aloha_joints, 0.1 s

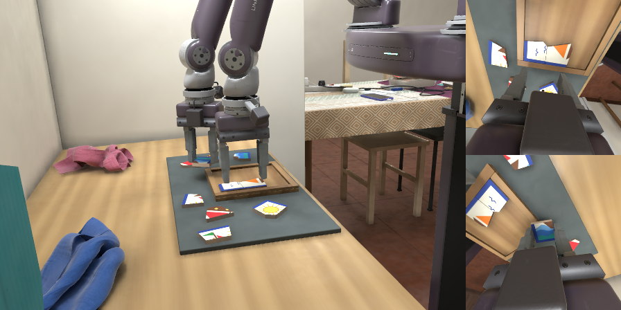R joints -10 52 27 77 -1 24 -54, 492 -114 63, 1 0 -100, 90 -43 1, 41. L joints -24 47 31 84 1 19 -68, 426 26 63, 0 -1 -100, -100 1 0, 63. Torso joints 778. Base. Camera 575 809 345, -15 -94 -29, -98 18 -5
[-0.414, 0.813, 0.535, 1.463, 0.023, 0.327, -1.188, 0.67, -0.177, 0.901, 0.466, 1.337, -0.011, 0.422, -0.935, 0.44, 0.778, 0.000, 0.000, 0.000]

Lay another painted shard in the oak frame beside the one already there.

[-0.297, 0.826, 0.520, 1.439, 0.013, 0.355, -1.309, 0.67, -0.265, 0.812, 0.531, 1.454, 0.003, 0.340, -0.529, 0.41, 0.778, 0.000, 0.000, 0.000]
